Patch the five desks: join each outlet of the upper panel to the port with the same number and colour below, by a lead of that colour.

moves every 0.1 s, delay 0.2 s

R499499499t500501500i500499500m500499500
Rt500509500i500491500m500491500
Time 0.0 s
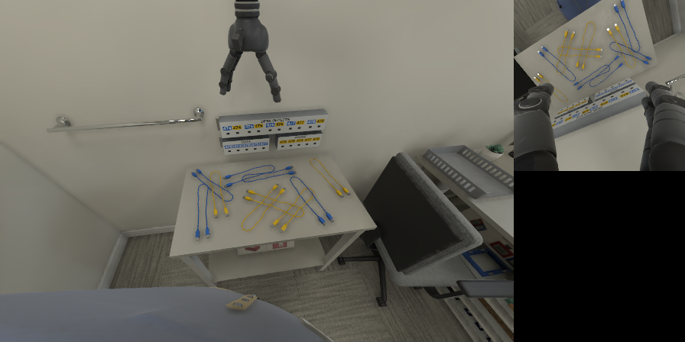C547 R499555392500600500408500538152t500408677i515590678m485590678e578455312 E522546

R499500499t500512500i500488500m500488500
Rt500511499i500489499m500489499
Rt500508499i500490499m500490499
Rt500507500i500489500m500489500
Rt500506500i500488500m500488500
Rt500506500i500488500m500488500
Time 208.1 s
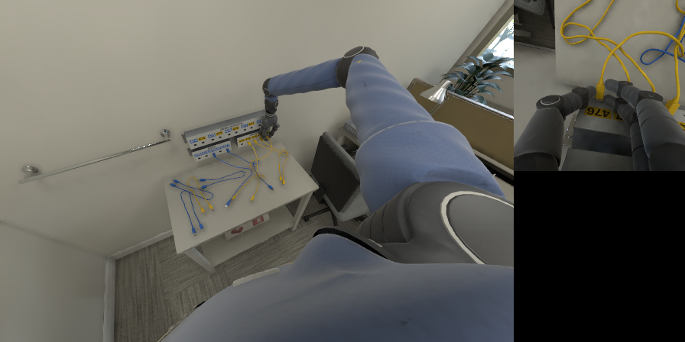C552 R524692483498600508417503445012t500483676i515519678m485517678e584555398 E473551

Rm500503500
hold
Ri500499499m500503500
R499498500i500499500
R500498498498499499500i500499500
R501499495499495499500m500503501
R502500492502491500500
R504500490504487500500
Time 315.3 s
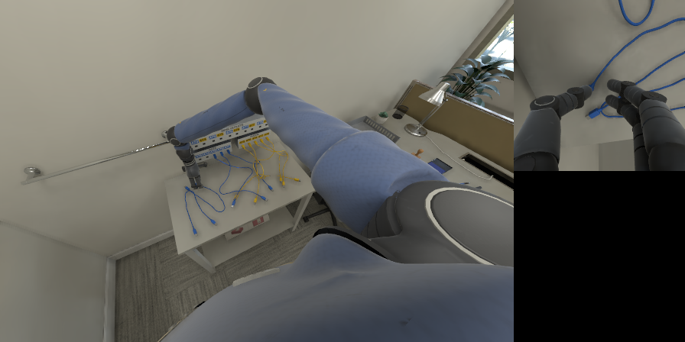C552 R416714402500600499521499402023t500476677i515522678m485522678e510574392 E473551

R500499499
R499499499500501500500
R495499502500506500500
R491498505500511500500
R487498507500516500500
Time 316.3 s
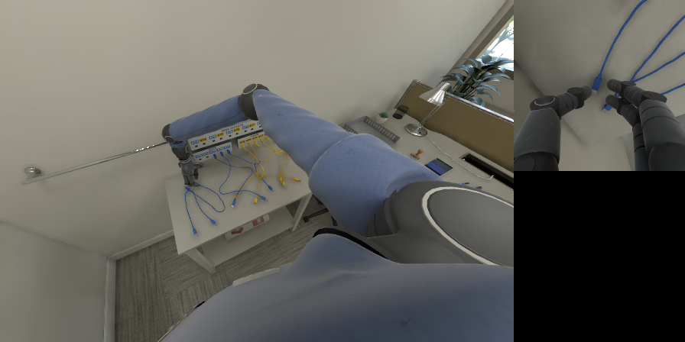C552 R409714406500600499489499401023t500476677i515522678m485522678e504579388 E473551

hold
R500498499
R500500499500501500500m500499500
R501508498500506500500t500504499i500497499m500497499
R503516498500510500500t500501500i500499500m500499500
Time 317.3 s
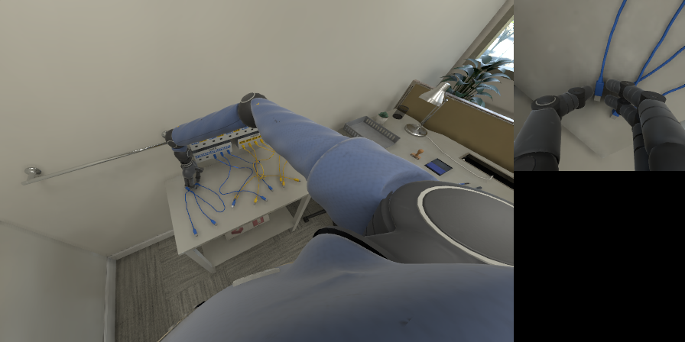C552 R409724406500600500475500403019t500478676i515520677m485521677e503586386 E473551

Ri500496499m500495499
R500503499i500497499
Rt500502500i500498500m500498500
hold
R500502499t500504499i500496499m500497499
Rm500496499
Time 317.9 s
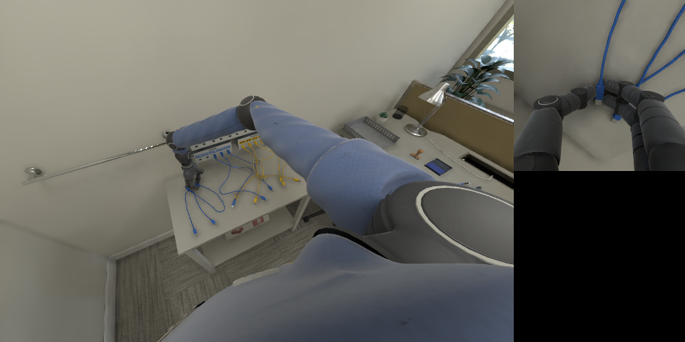C552 R409725407500600500474500403011t500484675i515517677m485517677e503587386 E473551

Rt500505499i500495499
hold
hold
hold
R500501498
R500499498
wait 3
R500494499t500510496i500491497m500491497
R500489499t500514494i500489496m500489496
R500485499i500488496m500489496
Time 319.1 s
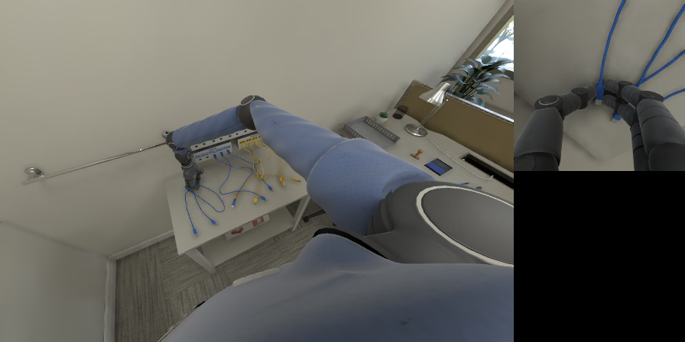C552 R409725406500600500475500403011t500483675i515517677m485517677e503586386 E473551

R500486498t500514494
R500491498
Rt500509496i500492497m500493498
hold
R499498499
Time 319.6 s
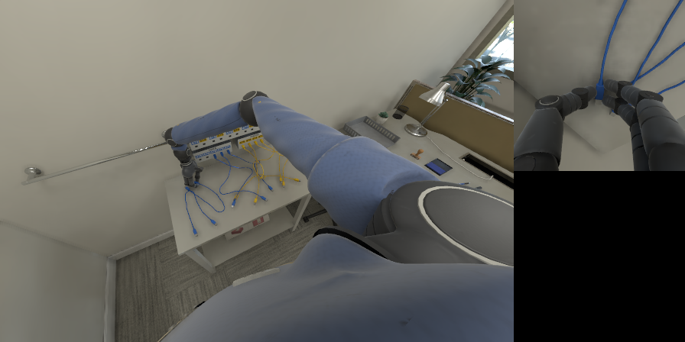C552 R409719406500600500475500403009t500484675i515516677m485516677e505584388 E473551

R499499499
R500502499
R500507498
R500509499
R500508499
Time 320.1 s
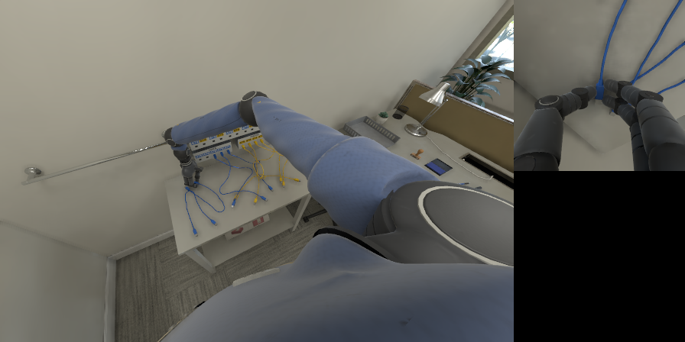C552 R409720406500600500475500403010t500484675i515516677m485516677e504585387 E473551

R500504499
hold
hold
R500500499
R499501499
hold
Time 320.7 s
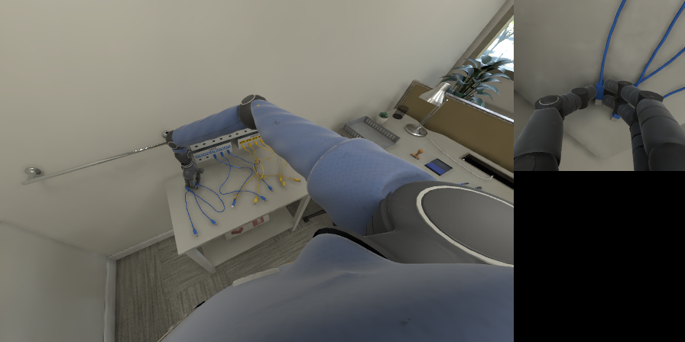C552 R409724406500600500475500403010t500484675i515516677m485516677e504586386 E473551

hold
hold
R499498499
R494495501
R488492503
R485496503
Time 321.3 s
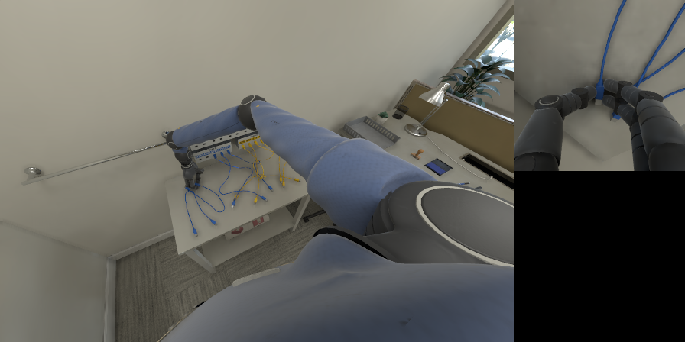C552 R409724406500600500475500403010t500484675i515516677m485516677e503587386 E473551

R487502502
R493504501
hold
hold
R500498498
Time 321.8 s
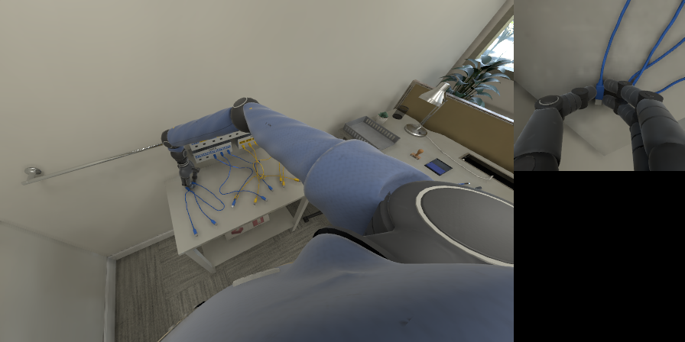C552 R404724408500600500475500403010t500484675i515516677m485516677e497587383 E473551

hold
hold
hold
R499499498
hold
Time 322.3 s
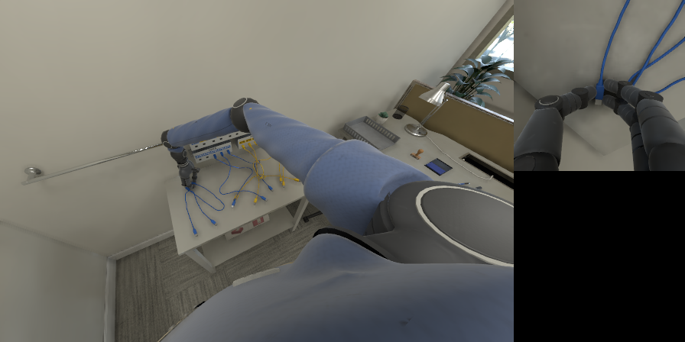C552 R403724408500600500475500403010t500484675i515516677m485516677e497587383 E473551

hold
hold
Rt500505498i500496499m500496499
Rt500501500i500499500m500499500
Rt500499500i500502500m500501500
Rt500497500i500503500m500503500
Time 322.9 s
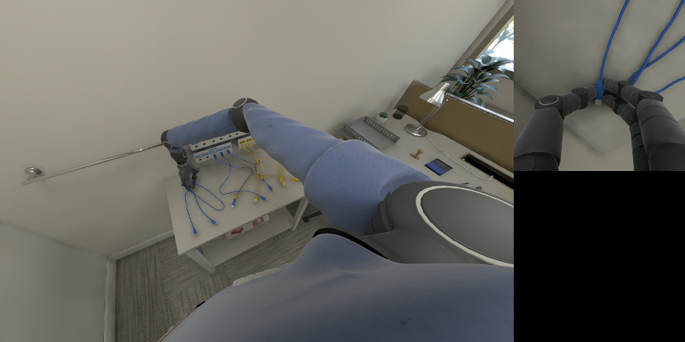C552 R403724408500600500475500403011t500483675i515517678m485516677e497587383 E473551

Rt500497500i500503500m500504500
Rm500503500
Rt500498500m500503500
Rt500497500i500502500
Rm500502500
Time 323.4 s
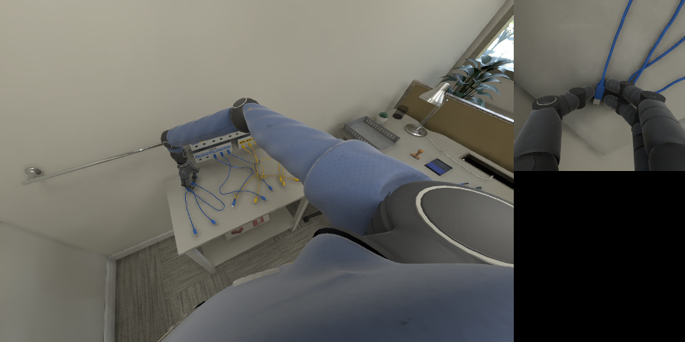C552 R403724408500600500475500403020t500478676i515521678m485521677e497587383 E473551

Rt500498501
R500495499
R500489499t500499501
R500483498500500501500e503491504
R500479498501500503500e512487509
R501478498501500505500
R502480498501500506500
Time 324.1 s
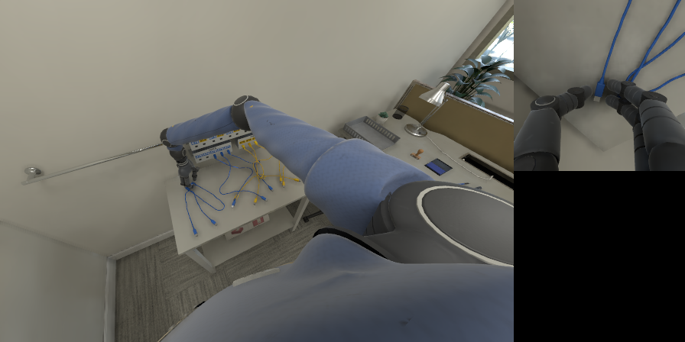C552 R403719408499600501475500403023t500476677i515522678m485522678e500583386 E473551

R500485499501500505500
R500493499501500503500
hold
hold
hold
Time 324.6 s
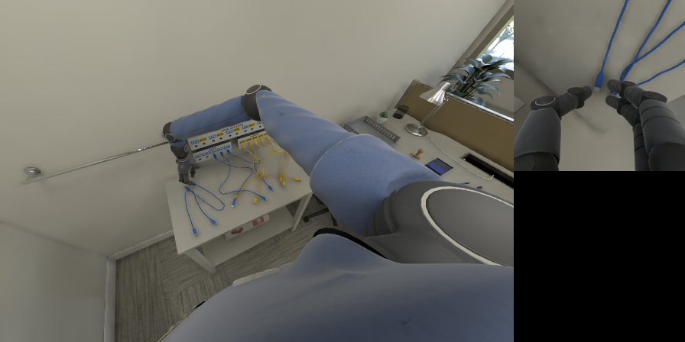C552 R403712408491600503475501403023t500476677i515522678m485522678e508579390 E473551

hold
hold
R501499499
R501499499
hold
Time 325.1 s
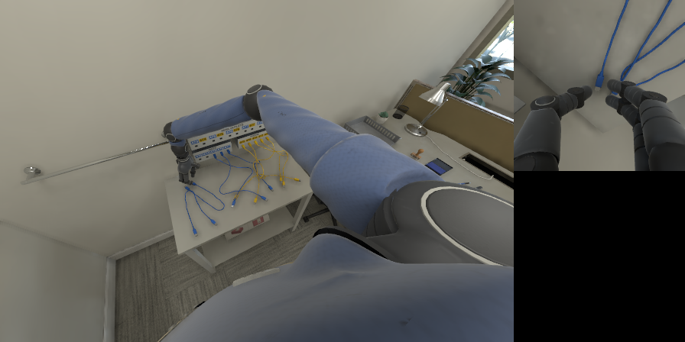C552 R403712408491600503475500403023t500476677i515522678m485522678e509579390 E473551

hold
R499509499499503496500t500502499
R498520499498505493500t500505498i500497499m500498499
R496523497498505493500t500502499i500499500m500500501
R497520499499504495500t500503500i500498500m500498500
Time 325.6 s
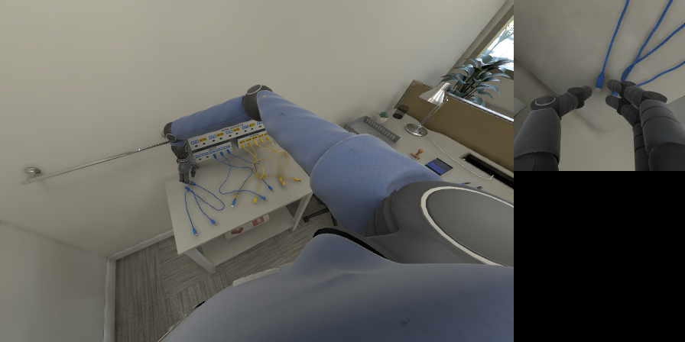C552 R403715408494600502472500404022t500477676i515522678m485522678e502583387 E473551

R499517499t500505499i500496499m500496499
R501515499500501499500t500507498i500494498m500494498
R501507499t500497501i500501501m500500501
R500503498t500494502
Rt500493503i500503502m500503502
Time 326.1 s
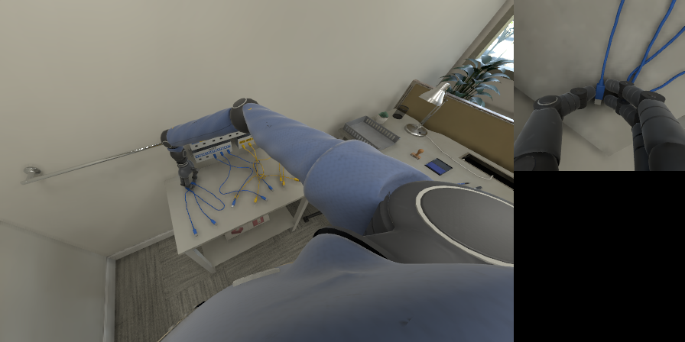C552 R403724408500600500467500405012t500483674i515518677m485518676e496588383 E473551

Rt500493503i500504502m500504502
Rt500499502i500499501m500499501
R501503498t500502502i500497501m500497501
R501503498t500503501i500496501m500496501
Rt500504500i500495500m500495500
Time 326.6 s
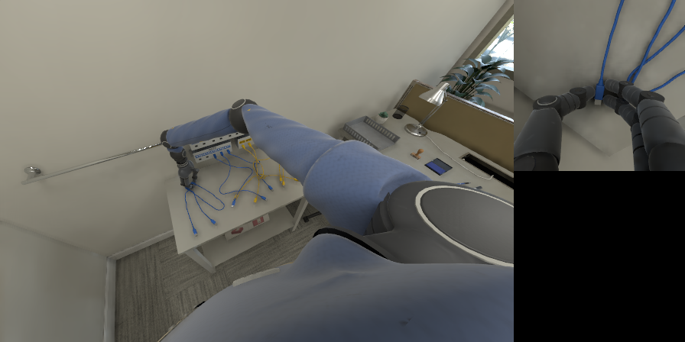C551 R402724409500600500467500405014t500481676i515518678m485518678e496588383 E473551

Rt500501499i500498499m500499499
Rt500505498i500496498m500497498
Rt500508497i500494498m500495498
R500503498t500509497i500494498m500494498
hold
R500502497t500510496i500492497m500493497
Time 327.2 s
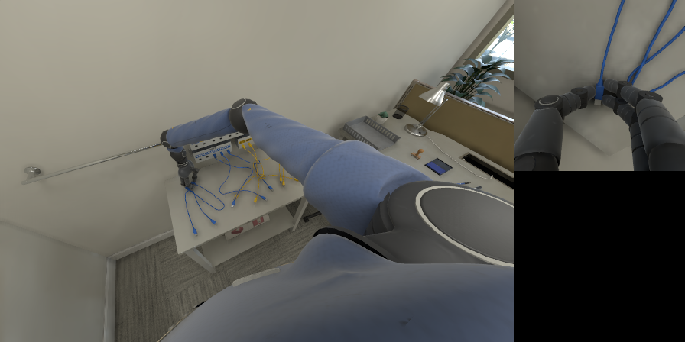C552 R403724409500600500467500406010t500483676i515517678m485515678e496588383 E473551

R500498497t500515494i500488496m500489496
R500492498t500516493i500488495m500488495
R500487499t500513494i500489496m500490496
R501485499t500510496i500491497m500492497
R500490498
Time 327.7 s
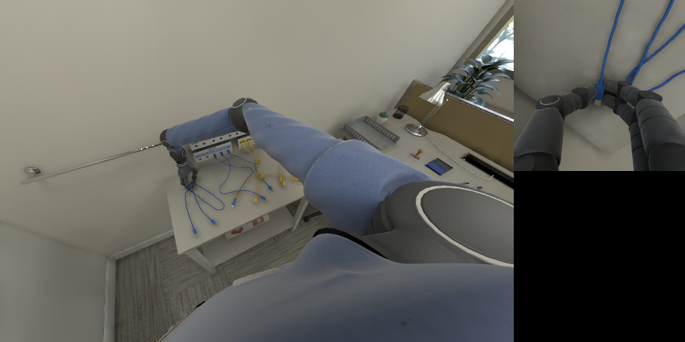C552 R403722408500600500467500406009t500484676i515516678m485515677e497586383 E473551

hold
hold
hold
hold
R500493498
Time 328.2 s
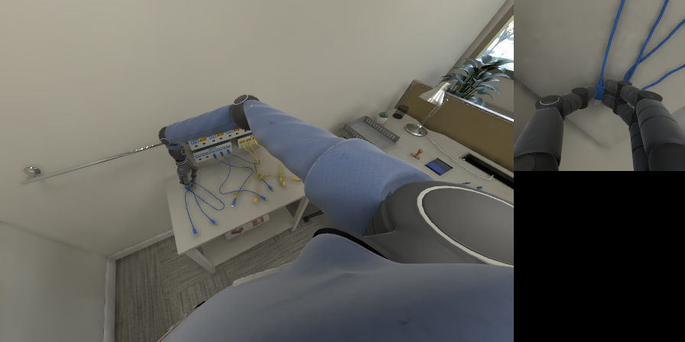C552 R403720408500600500467500405009t500484676i515516678m485515677e498585384 E473551

R501487498
R501482497e501489503
R502480495
R503471493
R507464490
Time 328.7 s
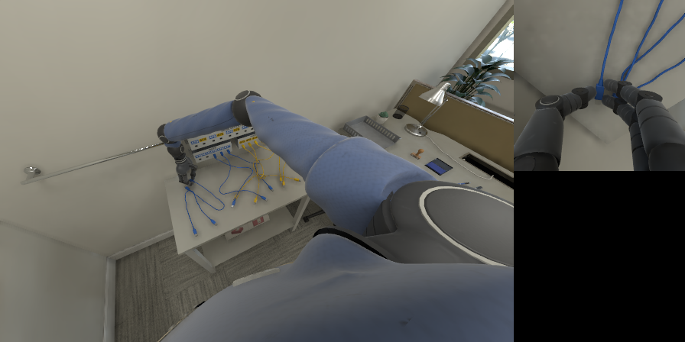C552 R403713407500600500467500405009t500484676i515516678m485515677e500580386 E473551

R512461486500503501500t500511496m500491497
R519461483500506501500t500513495i500489496m500490497
R529460478500511502500t500515494i500488495m500489496
R536457475501514503500t500516493i500487495m500488495e550480517
R540454474501515503500
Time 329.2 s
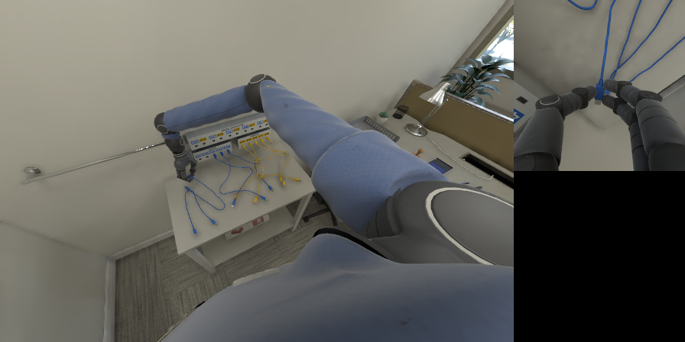C552 R412694400498600502459500409009t500484676i515516678m485515678e516570394 E473551

R538451476501515502500
R533446481501515502500
R527441487501516501500
R520438494500518500500
R514436499499521500500
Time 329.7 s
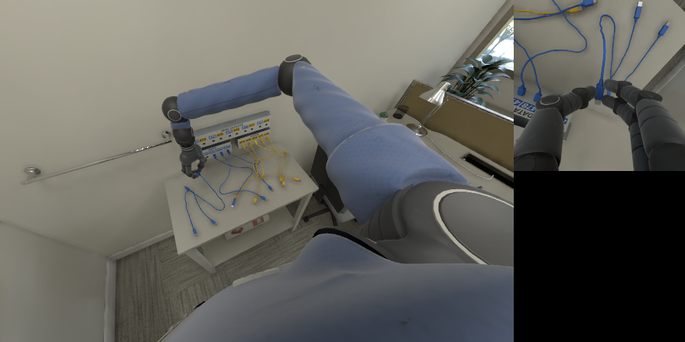C552 R430667390493599507436501424009t500484676i515516678m485515678e539558400 E473551

R508434504499521499500e509462501
R505433508499519498500e503452499
R502433509499518498500e500444496
R501433509499518499500e499438492
R502432510500518499500e501437489
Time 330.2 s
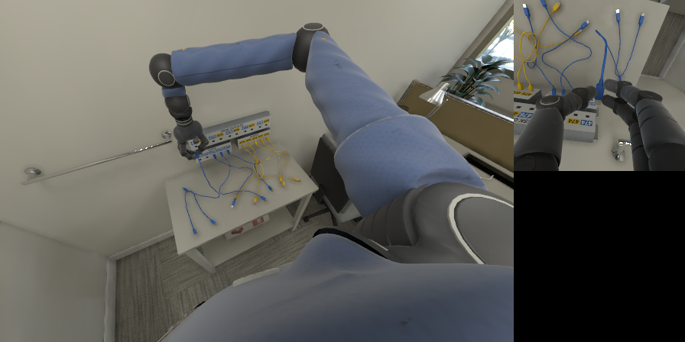C552 R435634393495599509413500451009t500484676i515516678m485515678e545536400 E473551

R504433509500517499500e502440487
R511434502499517499500e509440484
R520436495499517499500t500513494i500488495m500490496e517441482
R532440484500516499500t500511496i500490496m500491497e529445480
R542446474500515500500t500513495i500489496m500490496e538452480
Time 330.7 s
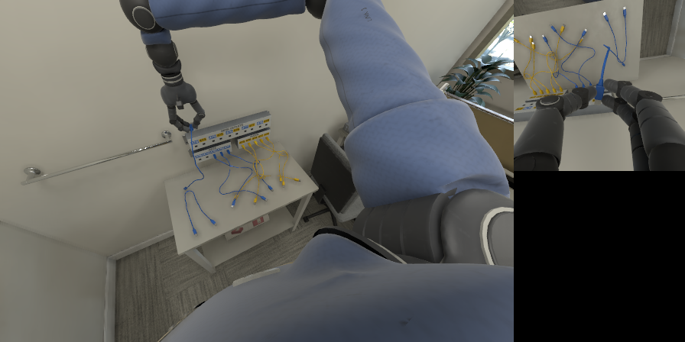C552 R441599395498600509402500481009t500484676i515516678m485515678e549502392 E473551

R546460468500511499500t500514494i500487495m500489496e542464482
R544473467499508499500t500515493m500488495e539475485
R534488472e530481487
R522497480e521483488
R510501488e511490493
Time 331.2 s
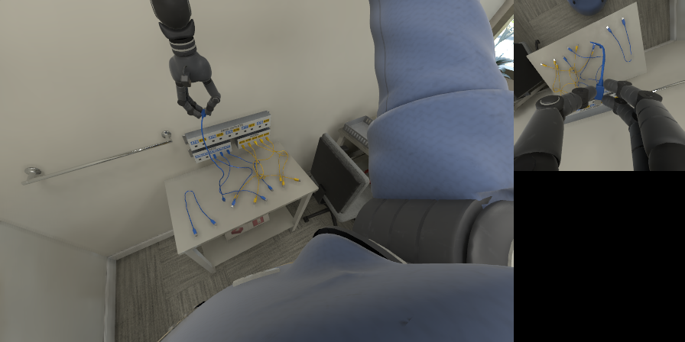C551 R462580382499599510400499500009t500484676i515516678m485515678e569482383 E473551

R502500494
Rt500510496i500491496m500492497
hold
hold
Ri500491497
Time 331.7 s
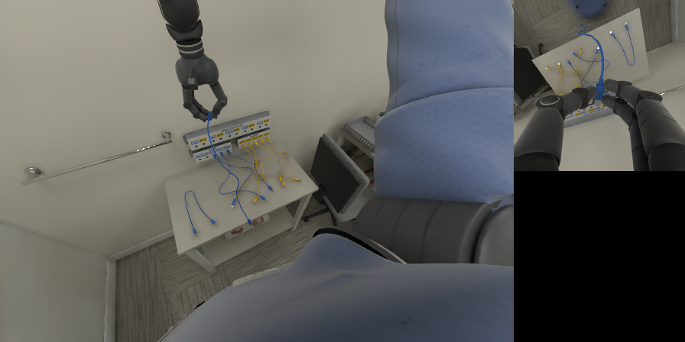C552 R465581379500600509400500499009t500484676i515516678m485515678e572479380 E473551

hold
hold
hold
hold
hold
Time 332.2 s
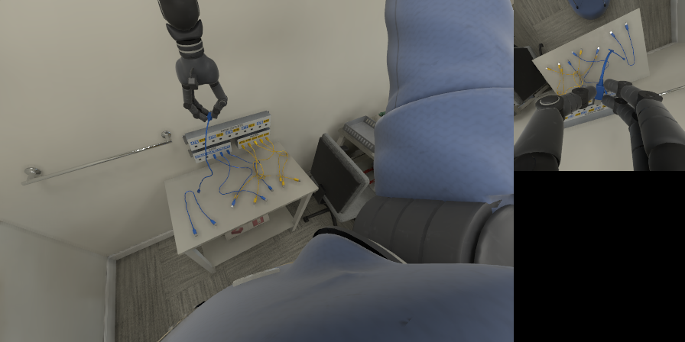C552 R465580379500600509400500499009t500484676i515517678m485515678e571479381 E473551

hold
hold
hold
hold
hold
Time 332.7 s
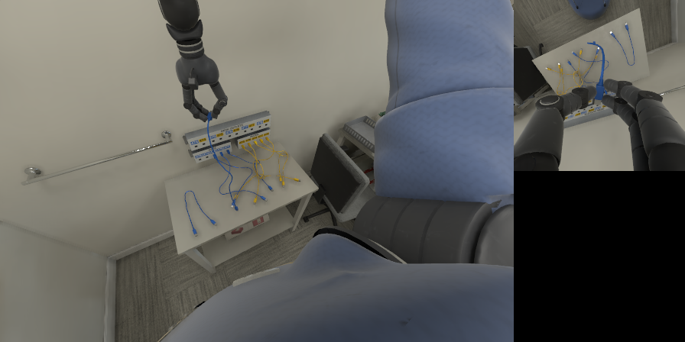C552 R465581379500600509400500499009t500484676i515517678m485515678e571479381 E473551

hold
hold
hold
hold
R500510499e500501500
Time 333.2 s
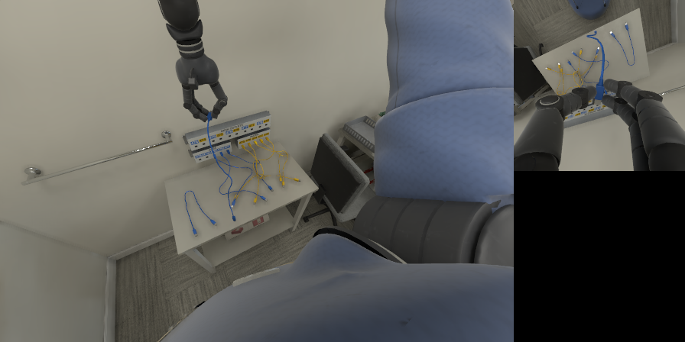C552 R465581379500600509400500499009t500484676i515517678m485515678e571479381 E473551

R500524500e499506504
R500539505e498519511
R500550512t500512495i500489496m500491497e498531517
R502557522500498500500t500511496e500537519
R503557531500495501500t500513495i500488496m500490497e502538518
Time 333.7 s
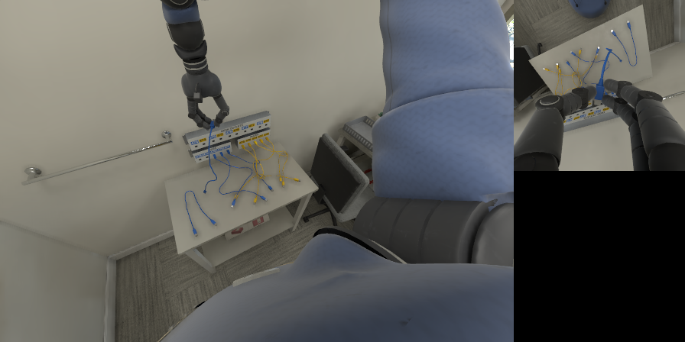C551 R465596382501600509400501499009t500484676i515517678m485515678e569485385 E473551

R504556536501493501500t500514494i500487495m500488495e505538517
R504553539501492501500t500515493e504536515
R504552541501492501500e503535513
R503551542501492501500e501535512
R502551542501492501500e498535511
